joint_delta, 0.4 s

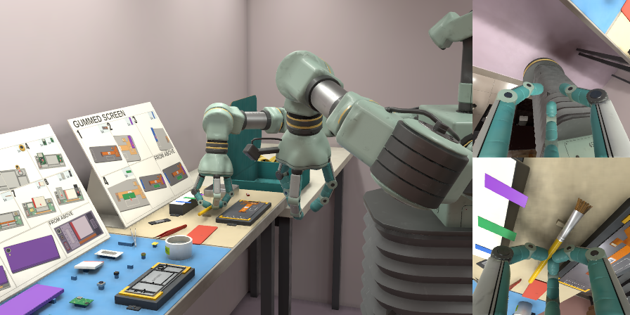R joints 90 40 -85 76 -118 104 21, 598 -252 12, 5 18 -98, -95 30 0, 4, tips 0 -14 132, 7 6 131, -4 6 131. L joints 111 57 -82 120 -98 112 -16, 380 215 165, 0 -26 -97, 68 -71 19, 30, tips 0 23 147, 20 -12 146, -20 -11 146. Torso joints 251. Camera 416 1206 458, 8 -98 -20, -100 -8 -1

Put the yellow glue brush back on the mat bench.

R492500501499499492502496t500511493i489492489m512489488 L500499500499500500500499t500500499i500500500m500500500
